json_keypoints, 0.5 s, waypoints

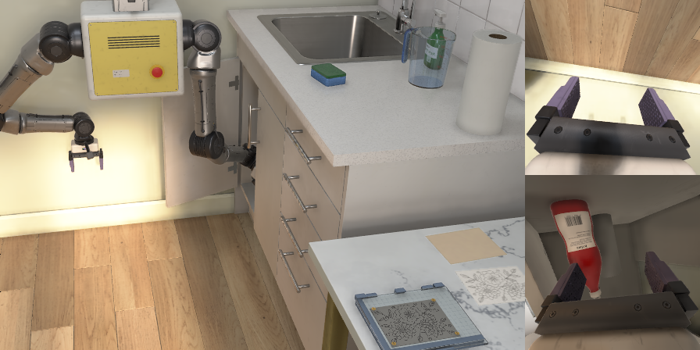R 73 -528 136, -70 -58 -41, 62 -78 4, 94. L 190 190 215, 0 0 -100, 0 100 0, 94. Base. Camera -2044 88 1408, 84 -22 -49, -23 -97 4
{"right": {"points": [157.8, -458.1, 184.9, 37.9, -483.6, 133.8, 109.0, -572.5, 138.3]}, "left": {"points": [189.9, 189.8, 335.0, 190.0, 246.7, 215.0, 190.1, 132.7, 215.0]}, "base": [0.0, 0.0, 0.000]}

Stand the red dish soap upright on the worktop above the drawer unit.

{"right": {"points": [169.1, -522.1, 174.5, 48.4, -485.4, 132.9, 66.4, -597.9, 137.6]}, "left": {"points": [189.8, 189.8, 334.7, 189.8, 246.8, 214.7, 189.8, 132.8, 214.7]}}
